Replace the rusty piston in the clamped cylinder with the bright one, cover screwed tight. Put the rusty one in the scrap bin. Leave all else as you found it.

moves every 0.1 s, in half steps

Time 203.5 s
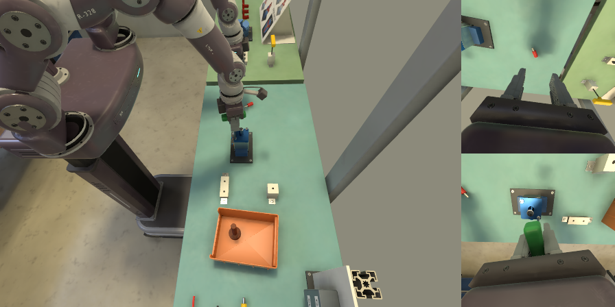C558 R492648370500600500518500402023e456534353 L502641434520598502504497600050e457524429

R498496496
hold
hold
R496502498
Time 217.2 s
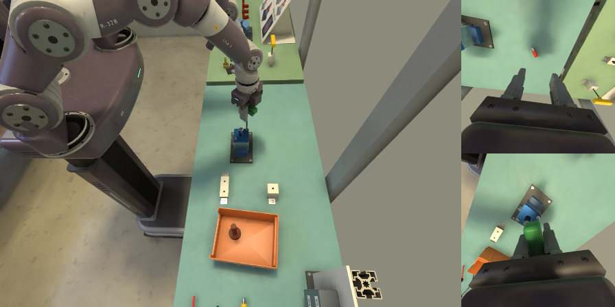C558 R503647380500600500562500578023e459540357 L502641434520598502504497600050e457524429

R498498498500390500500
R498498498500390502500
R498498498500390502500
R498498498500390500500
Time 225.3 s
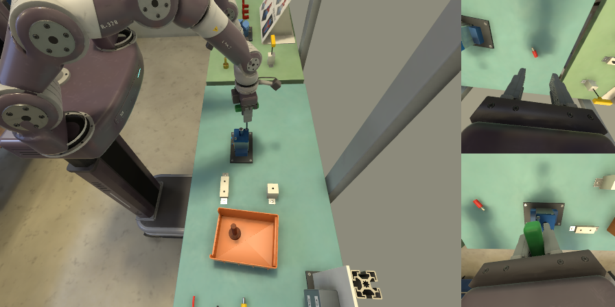C558 R503649380500600500517500401023e459541358 L502641434520598502504497600050e457524429

hold
hold
R498502498500546500500
R498502498500592500500
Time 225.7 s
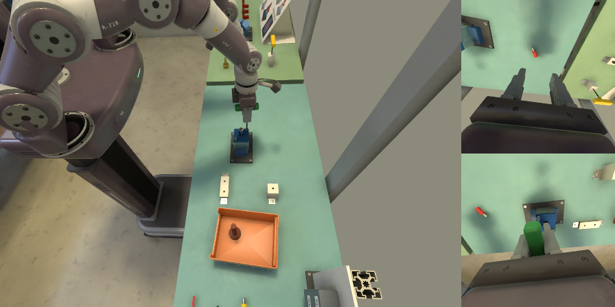C558 R503649380500600500495500400023e459542358 L502641434520598502504497600050e457524429

R498502498500610500500
R498502498500612500500
R498502498500612500500
R498502498500612500500
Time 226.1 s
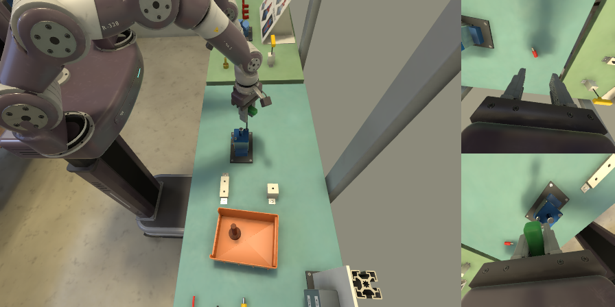C558 R503649380500600500424500435023e459542358 L502641434520598502504497600050e457524429

R498502498500612500500
R498502498500612500500
R498502498500612500500
R498502498500612500500
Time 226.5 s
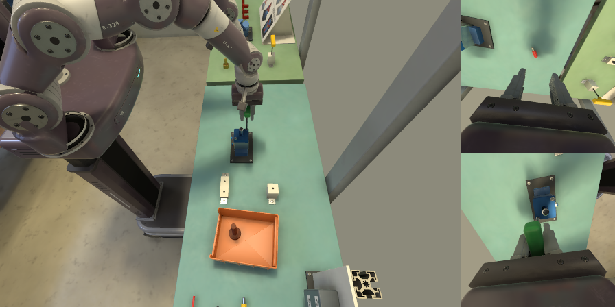C558 R503649380500600500401500512023e459542358 L502641434520598502504497600050e457524429

R498502498500612500500
R498502496500612500500
R498502496500610500500e506498501 Le500502500
R496502496500612500500
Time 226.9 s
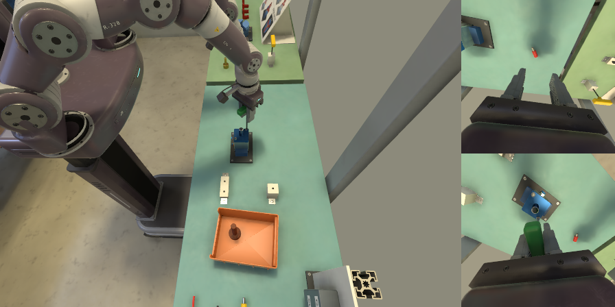C558 R503649380500600500441500581023e460541358 L502641434520598502504497600050e457524429

R496502496500612500500
R496502496500610500500
R496502496500612500500
R496502498500612500500
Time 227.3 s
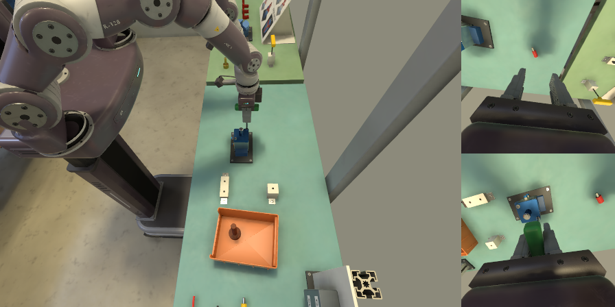C558 R503649380501600500519500598023e460541358 L502641434520598502504497600050e457524429

R496502498500610500500
R496502496502610500500
R496502496502612500500
R496502498500612502500
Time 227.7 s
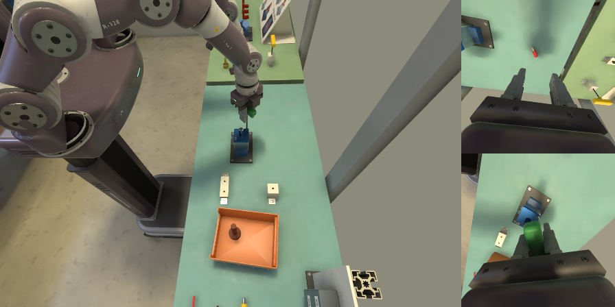C558 R503649380500600500585500553023e460541358 L502641434520598502504497600050e457524429

R496502498500612502500
R496502498500612500500
R496502498500612500500
R496500498500604500500
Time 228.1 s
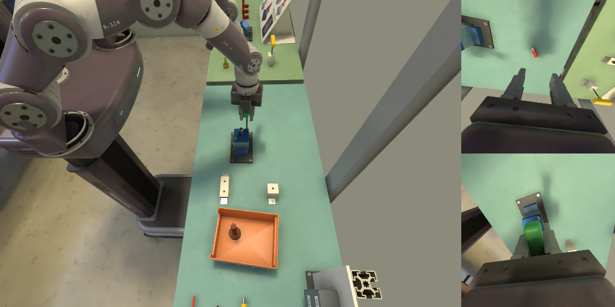C558 R503649380500600500597500474023e460541358 L502641434520598502504497600050e457524429

R496494498500564500500
R496490498500516500500
R496488498500460500500
R498492498500414500500
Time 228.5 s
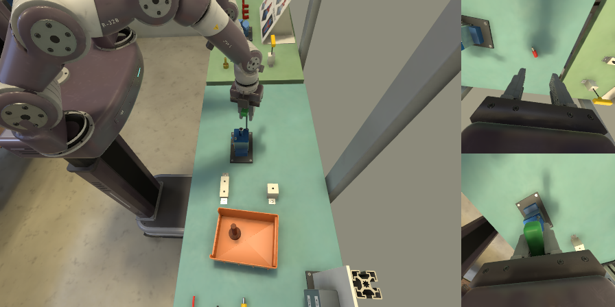C558 R503648380500600500597500477023e459540358 L502641434520598502504497600050e457524429

R498496498500394500500
R500500498500390502500
R500500498500390502500
R500498498502390500500
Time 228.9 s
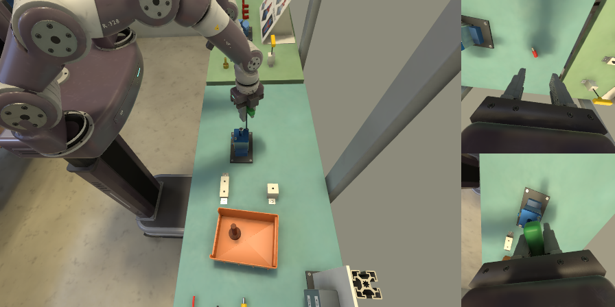C558 R503648380500600500583500556023e460540358 L502641434520598502504497600050e457524429

R498496498502390500500
R498496498500390500500
R498498498500390500500
R498498498500390500500
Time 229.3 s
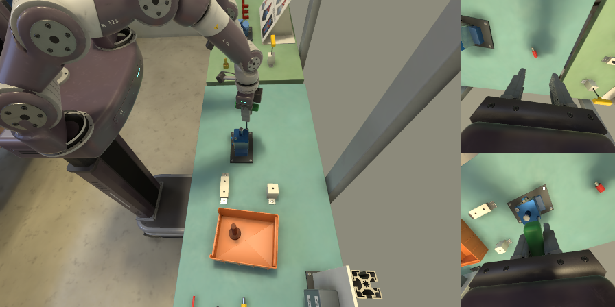C558 R503648380500600500526500597023e460540358 L502641434520598502504497600050e457524429

R498498498500390500500
R498498500500390500500
R498498500500390500500
R498498498500390500500
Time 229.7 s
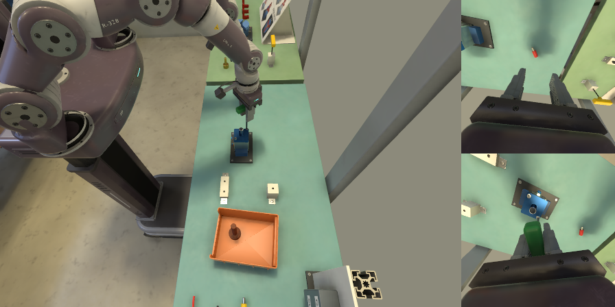C558 R503648380500600500438500579023e460540358 L502641434520598502504497600050e457524429

R498498498500390500500
R496498498500390500500
R496498498500390500500
R498498498500390500500
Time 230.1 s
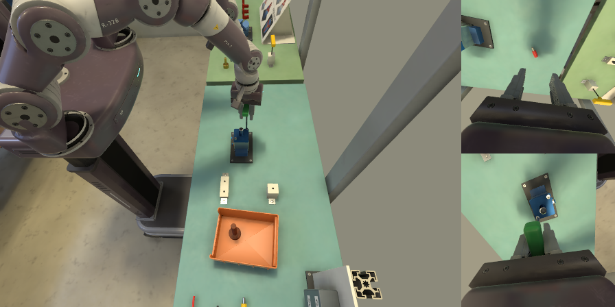C558 R503648380500600500400500509023e459540358 L502641434520598502504497600050e457524429

R498498498500390500500
R498498498500390500500
R496498498500390500500
R496498498500390500500
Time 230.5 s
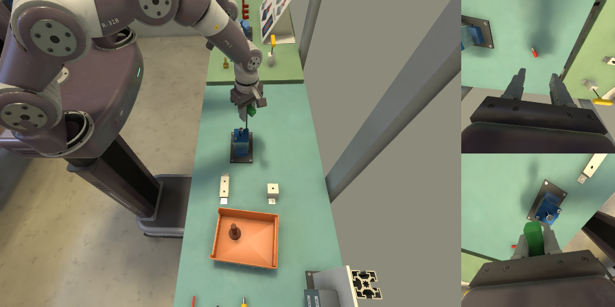C558 R503648380500600500419500441023e459540358 L502641434520598502504497600050e457524429

R498498498500390500500
R498498498500390500500
R498498496502390500500
R498498496502398500500
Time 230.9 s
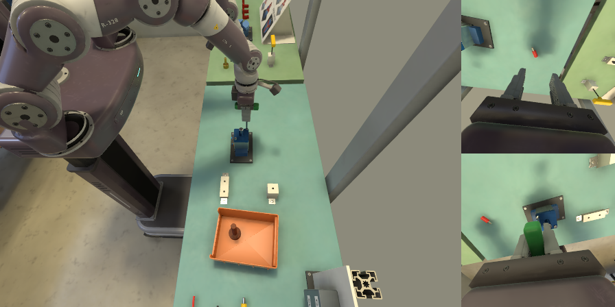C558 R503648380500600500488500401023e459540358 L502641434520598502504497600050e457524429

R498504498500436500500
R498510498500476500500
hold
hold
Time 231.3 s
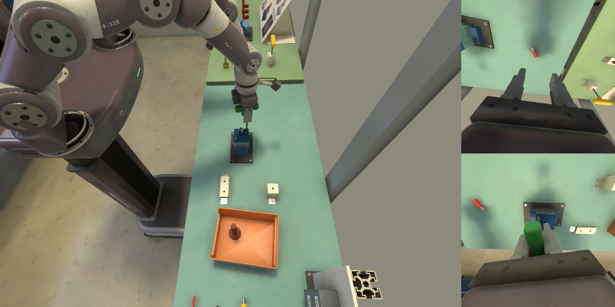C558 R503649380500600500517500402023e460541358 L502641434520598502504497600050e457524429

R498502498500546500500
R498502498500592500500
R498502498500610500500
R498502498500612500500
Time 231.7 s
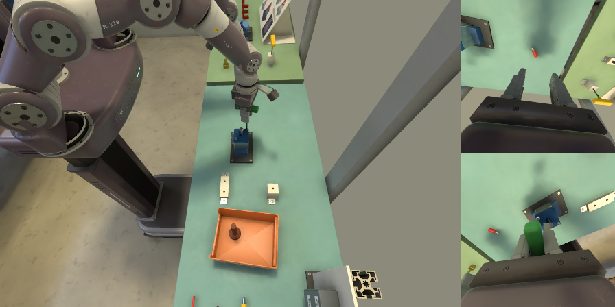C558 R503649380500600500456500410023e460541358 L502641434520598502504497600050e457524429

R498502498500612500500
R498502498500612500500
R498502498500612500500
R498502498500612500500
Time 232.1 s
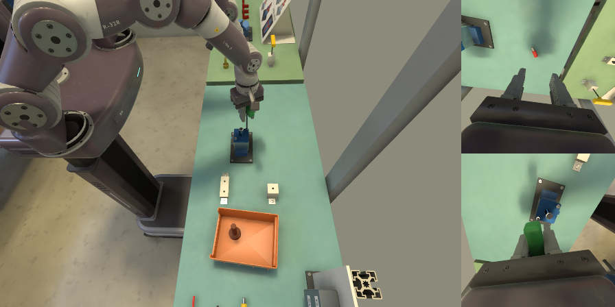C558 R503649380500600500404500471023e460541358 L502641434520598502504497600050e457524429

R498502498500612500500
R498502498500612500500
R498502498500612500500
R498502496500612500500
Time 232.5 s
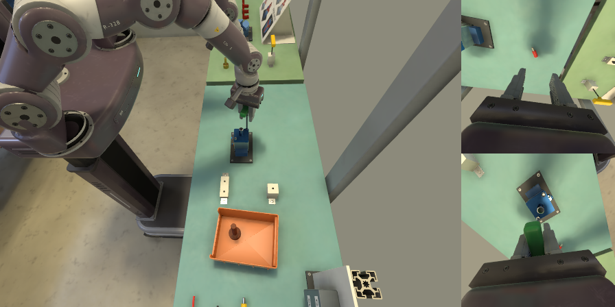C558 R503649380500600500414500550023e460541358 L502641434520598502504497600050e457524429

R498502496500612500500
R498502496500612500500
R496502496500612500500
R496502496500612500500
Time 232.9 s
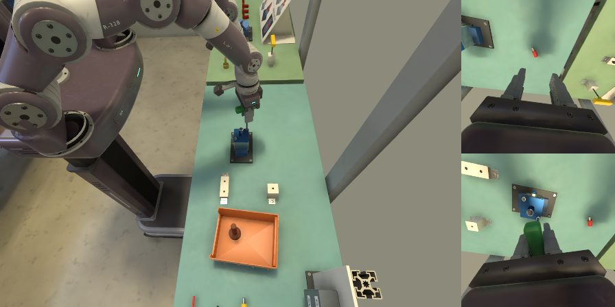C558 R503649380500600500478500598023e460541358 L502641434520598502504497600050e457524429

R496502496500612500500
R496502496500612500500
R496502496500612500500
R496502496500612500500
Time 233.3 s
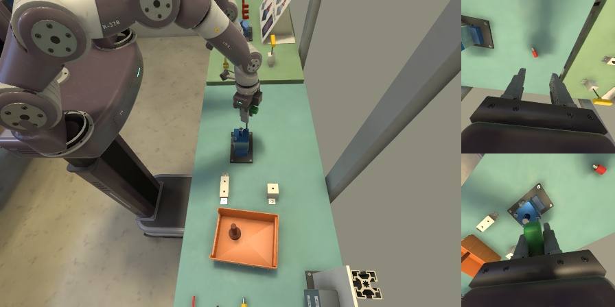C558 R503649380501600500557500582023e460541358 L502641434520598502504497600050e457524429

R496502498500612500500
R496502498500612500500
R496502498500612500500
R496502498502612500500
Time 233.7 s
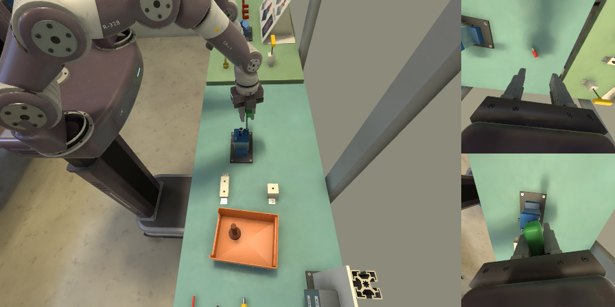C558 R503649380500600499599500515023e460542358 L502641434520598502504497600050e457524429

R496502498502612500500
R496500498500604500500
R496494498500566500500
R496490498500518500500
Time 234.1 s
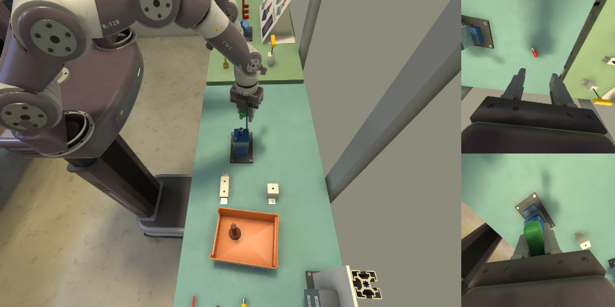C558 R503649380501600500590499457023e460541358 L502641434520598502504497600050e457524429

R498488498500460502500
R498494498500414502500
R498498498500394500500
R500498498502392500500
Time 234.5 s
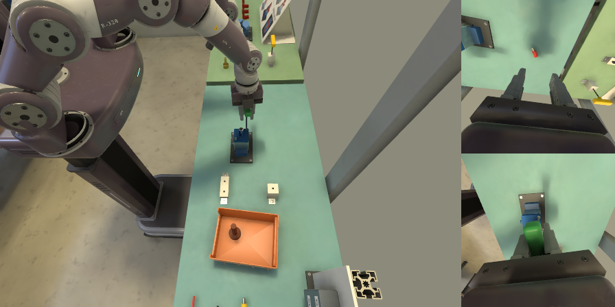C558 R503648380500600500598500518023e459541358 L502641434520598502504497600050e457524429

R500498498502390500500
R500498498500390500500
R498498498500390500500
R498498498500390500500
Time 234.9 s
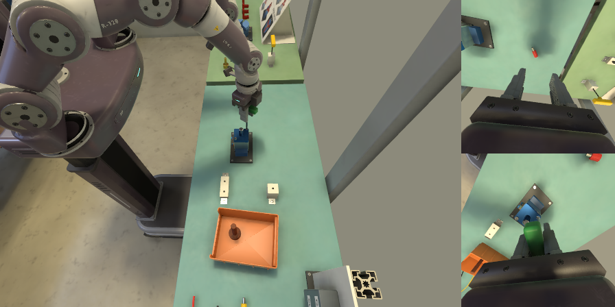C558 R503648380500600500554500584023e459541358 L502641434520598502504497600050e457524429

R498498498500390500500
R498498498500390500500
R498498498500390502500
R498498498500390500500
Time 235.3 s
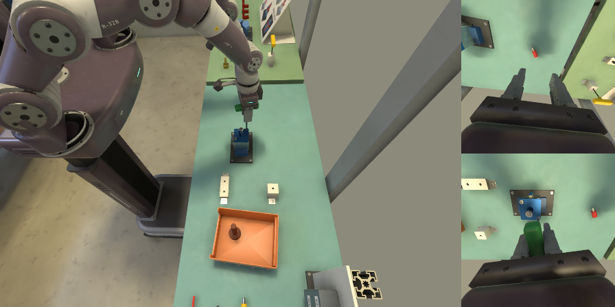C558 R503648380500600500475500597023e460541358 L502641434520598502504497600050e457524429

R498498500500390500500
R496496500500390500500
R496496498500390500500
R498498498500390500500
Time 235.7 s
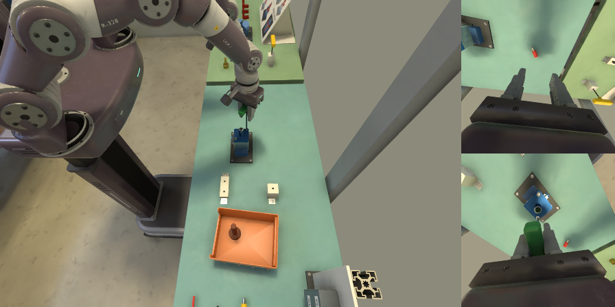C558 R503648380500600500418500557023e459541358 L502641434520598502504497600050e457524429

R498500498500390500500
R498498498500390500500
R498498498500390500500
R498498498500390500500
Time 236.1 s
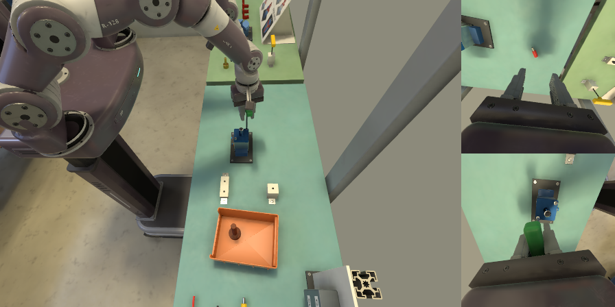C558 R503648380500600500405500468023e459541358 L502641434520598502504497600050e457524429

R496498498500390500500
R496498498502390500500
R498498498502390500500
R498498498500390500500
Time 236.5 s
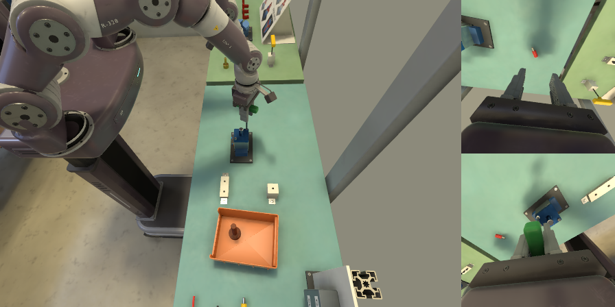C558 R503648380500600500458500409023e459541358 L502641434520598502504497600050e457524429

R498498496500390500500
R498498496500398500500
R498504498500436500500
R498508498500476500500
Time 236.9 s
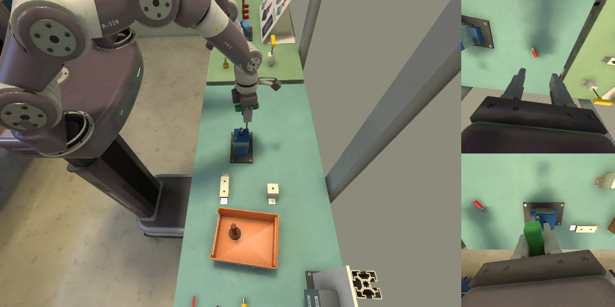C558 R503649380500600500516500401023e459541358 L502641434520598502504497600050e457524429

R498506498
hold
R496500498500500500500
hold
R498500498500508500500
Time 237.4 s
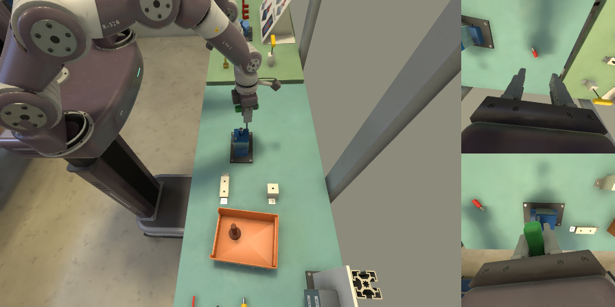C558 R503649380500600500517500401023e460541358 L502641434520598502504497600050e457524429

R498500498500544500500
R498502498500582500500
R498502498500600500500
R498502498500604500500
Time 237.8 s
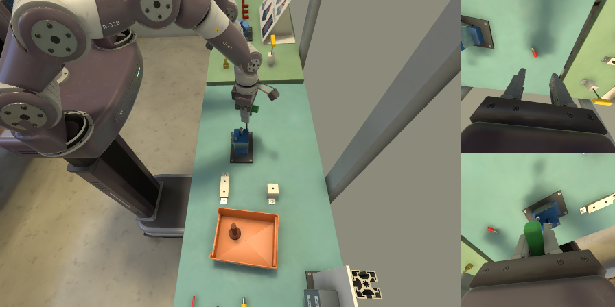C558 R503649380500600500459500409023e460542358 L502641434520598502504497600050e457524429

R498502498500606500500
R498502498500606500500
R498502498500604500500
R498502498500604500500
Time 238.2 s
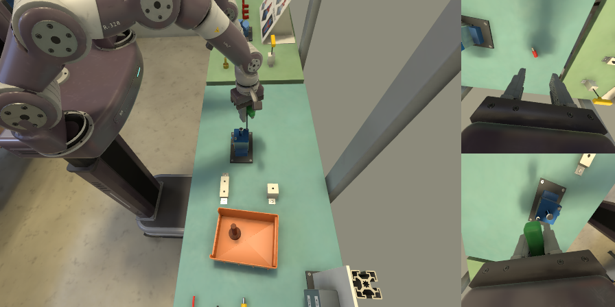C558 R503649380500600500407500463023e460542358 L502641434520598502504497600050e457524429

R498502498500606500500
R498502498500606500500
R498502496500606500500
R498502496500604500500
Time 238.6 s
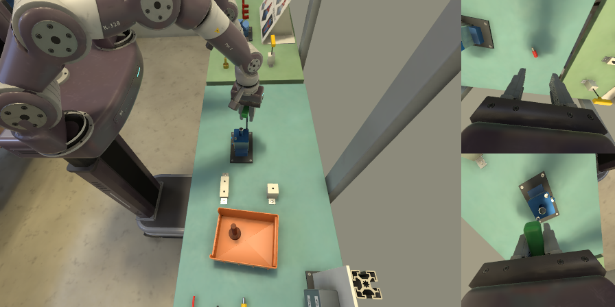C558 R503649380500600500408500539023e460542358 L502641434520598502504497600050e457524429

R496502496500604500500
R496502496500606500500
R496502496500606500500
R498502496500606500500
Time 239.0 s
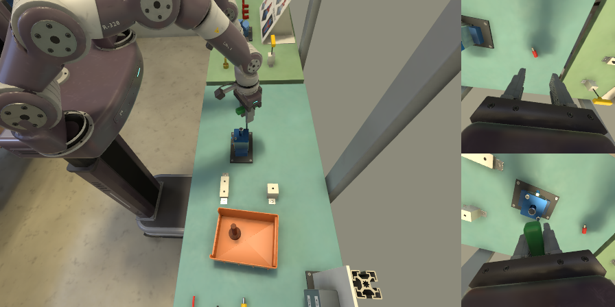C558 R503649380500600500452500588023e460542358 L502641434520598502504497600050e457524429

R496502496500606500500
R496502496500604500500
R496502496500604500500
R496502496500606502500
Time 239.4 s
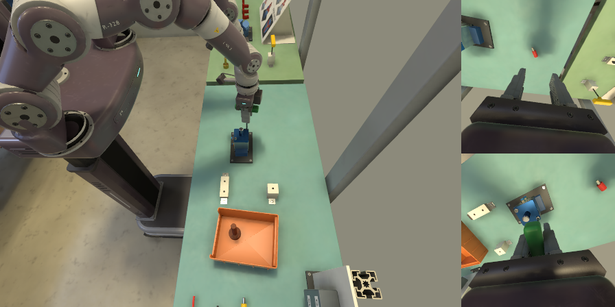C558 R503649380501600500536500593023e460542358 L502641434520598502504497600050e457524429

R496502496500606502500
R496502496500604500500
R496502498500604500500
R496502498500604500500
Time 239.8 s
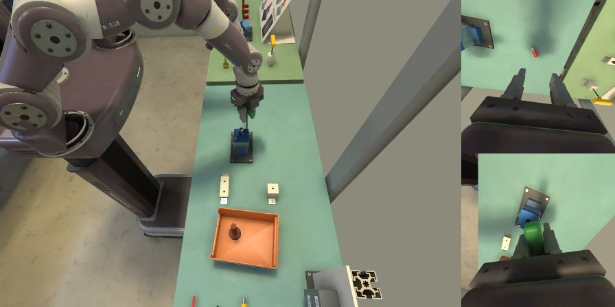C558 R503649380500600500591500542023e460542358 L502641434520598502504497600050e457524429

R496502498500590500500
R496502498500576500500
R496502498500570500500
R496502498500566500500
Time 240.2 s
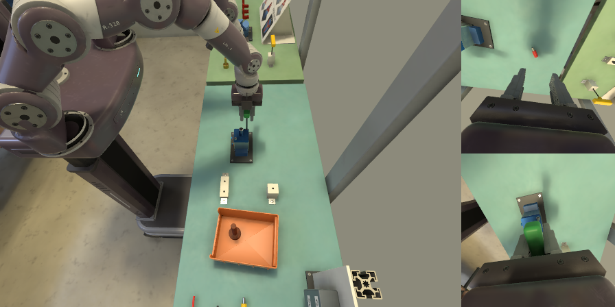C558 R503649380500600500599500488023e460542358 L502641434520598502504497600050e457524429

R496502498500554500500
R496502498500540500500
R496502498500534500500
R496502498500530500500
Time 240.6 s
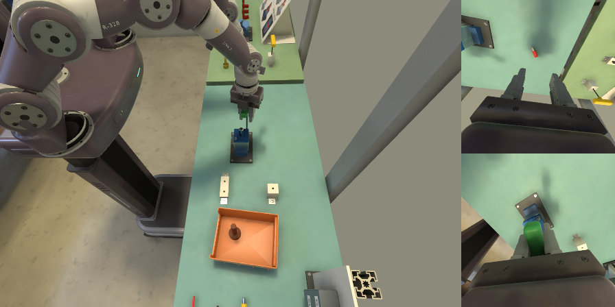C558 R503649380500600500593500462023e460542358 L502641434520598502504497600050e457524429

R496502498500520500500
hold
hold
R498502498500494500500
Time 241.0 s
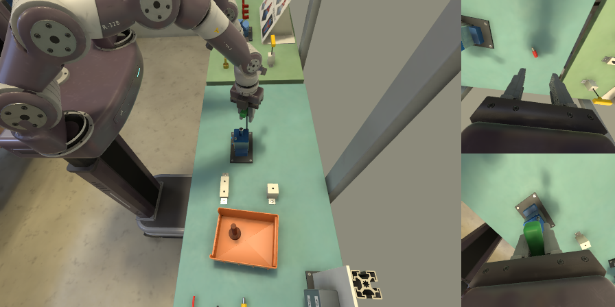C558 R503649380500600500591500459023e460542358 L502641434520598502504497600050e457524429

R498500498500484500500
R496492498500486500500
R496482498
R498468498500496502500
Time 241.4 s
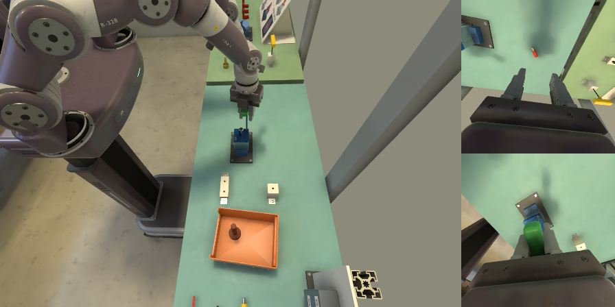C558 R503647380500600499594500466023e459540358 L502641434520598502504497600050e457524429

R499458494500492502500
R505450473500490500500
R513452448500492500500
R525472423500492500500
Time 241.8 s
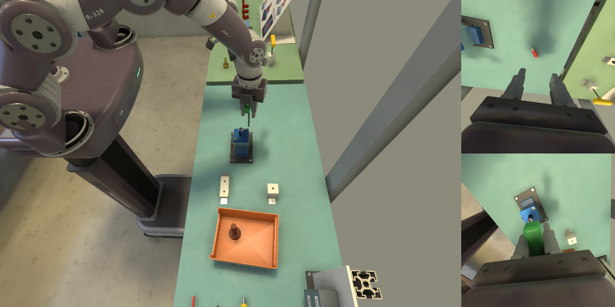C558 R505638373500600500596500472023e458534353 L502641435520598502504497600050e457524429

R531494407500492500500
R532504400500490500500
R534506398500490500500
R532506398498492500500
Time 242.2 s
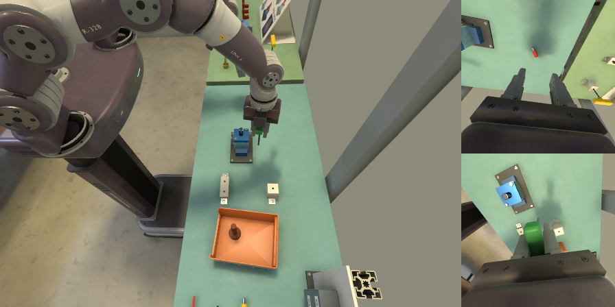C558 R512639354499600501598501478023e462534342 L502641434520598502504497600050e457524429

R532504400498492498500
R532504400500490498500
R532508400500490500500
R529528411498492500500
